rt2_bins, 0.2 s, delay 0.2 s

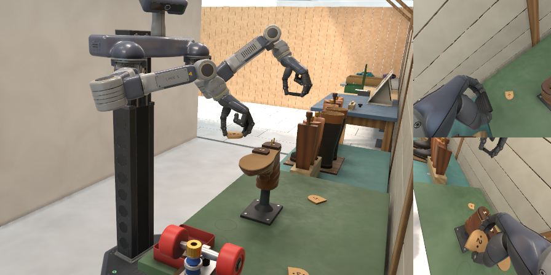R 493 -119 289, 1 1 -100, 73 68 1, 50, tips 15 14 125, 24 79 125, 6 79 125, -10 43 56, -22 42 51. L 579 168 404, 1 0 -100, -99 -12 -1, 44, tips 15 -17 124, 24 -77 125, 6 -77 125, -10 -43 56, -22 -42 51. Base. Camera 1061 -1119 599, -54 79 -28, 82 57 4

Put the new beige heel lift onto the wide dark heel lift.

0 143 142 135 128 129 158 162 128 128 128 128 128 128 128 128 128 128 128 128 128 128 128 128 128 128 128 128 128 176 128 128 128 128 128 128 128 128 128 128 128 128 128 128 128 128 128 128
